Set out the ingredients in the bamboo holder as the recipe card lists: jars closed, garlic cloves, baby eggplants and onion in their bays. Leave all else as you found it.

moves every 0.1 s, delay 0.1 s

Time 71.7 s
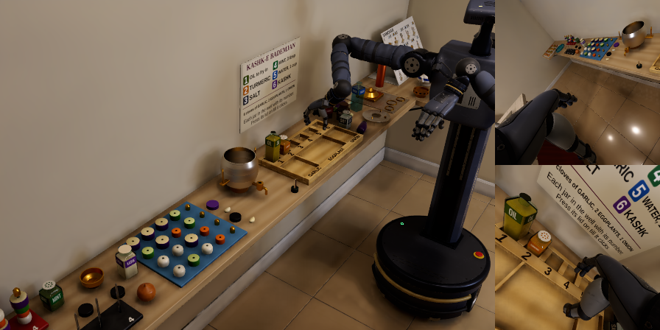C533 R580767753505600507420500560064t515507624i524586626m506586626r490540566l479539560e608700810 L654708635500600500586500552096t515512623i521394624m504394625r487393622l472396602e736704619

B439500499
B436500499
B435500499
B436500499
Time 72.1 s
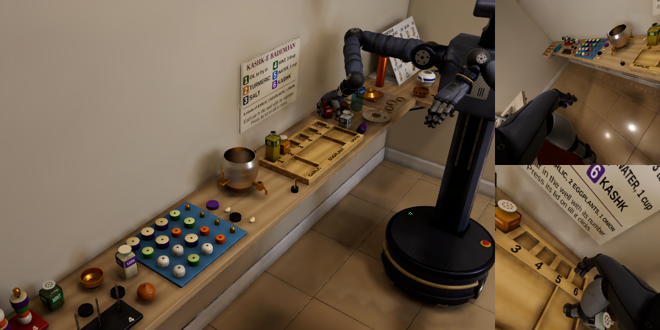C533 R597767776505600507420500560064t515507624i524586626m506586626r490540566l479539560e625700832 L671708657500600500586500551096t515512623i521394624m504394625r487393622l472396602e751704640

B440500498
B445500498
B451500499
B460500500
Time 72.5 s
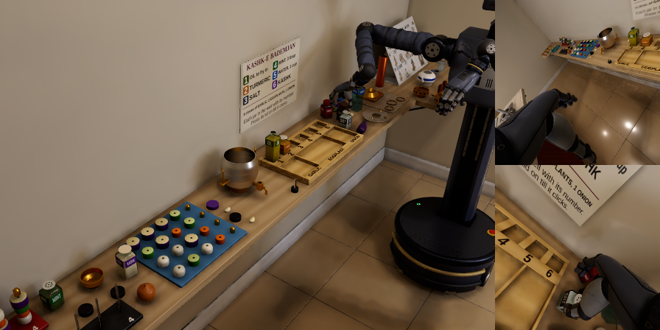C533 R613767797505600507421500561064t515507624i524586626m506586626r490540566l479539560e641700854 L686708679500600500586500551096t515512623i521394624m504394625r487393622l472396602e767704661

B470500500
B480500499
B491500500
hold
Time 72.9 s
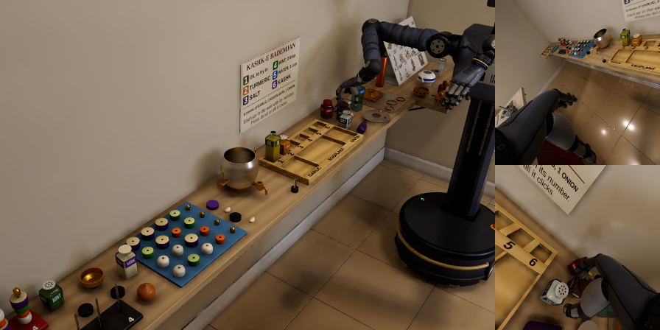C533 R620767807505600507421500561064t515507624i524586626m506586626r490540566l479539560e650700865 L694708688500600500586500551096t515512623i521394624m504394625r487393622l472396602e776704673

hold
hold
hold
hold
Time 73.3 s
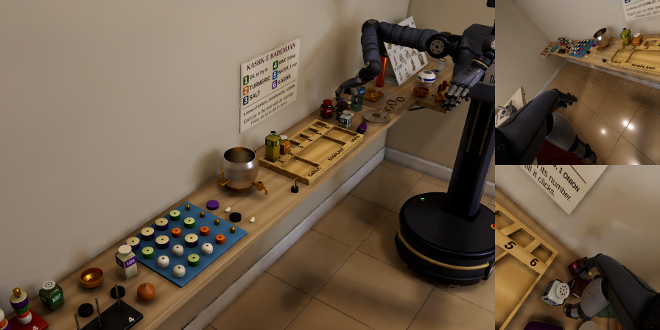C533 R620767806505600507421500561064t515507624i524586626m506586626r490540566l479539560e650700865 L693709687500600500586500551096t515512623i521394624m504394625r487393622l472396602e776704673

R500500500
hold
hold
hold
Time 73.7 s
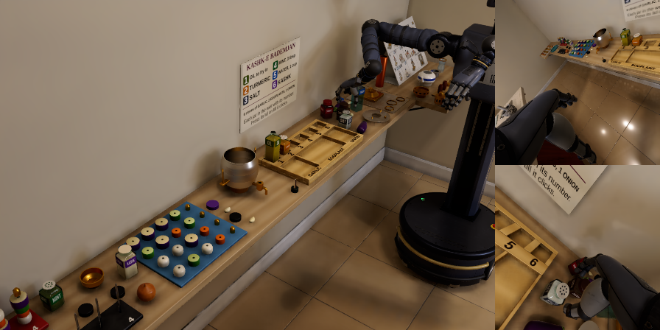C533 R620767806505600507421500561064t515507624i524586626m506586626r490540566l479539560e650700865 L693708687500600500586500551096t515512623i521394624m504394625r487393622l472396602e776704673

R501502499500498500500
R501505497500497500500
R501505496500498500500
R500503498500499500500
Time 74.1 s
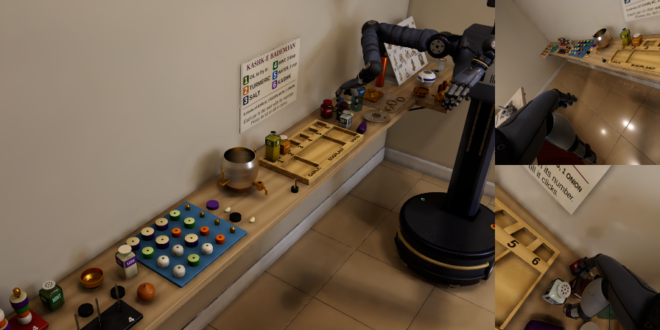C533 R620769806505600507419500559064t515507624i524586626m506586626r490540566l479539560e650702865 L693708688500600500586500551096t515512623i521394624m504394625r487393622l472396602e776704673

R500501499500499500500
hold
hold
hold
R500510501
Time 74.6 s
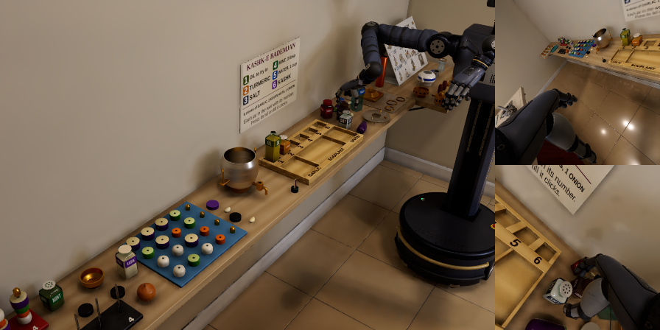C533 R620769805505600507418500558064t515507624i524586626m506586626r490540566l479539560e650703865 L693708688500600500586500551096t515512623i521394624m504394625r487393622l472396602e776704673

R501521502
R501528501
R501529500
R500523500
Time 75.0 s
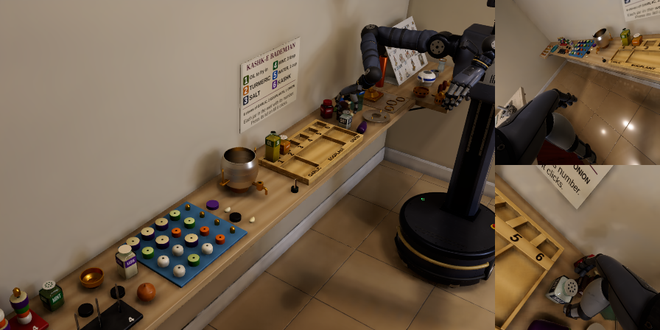C533 R620777806505600507418500558064t515507624i524586626m506586626r490540566l479539560e650708865 L693708688500600500586500551096t515512623i521394624m504394625r487393622l472396602e776704673

R500515500
R501507500
hold
hold
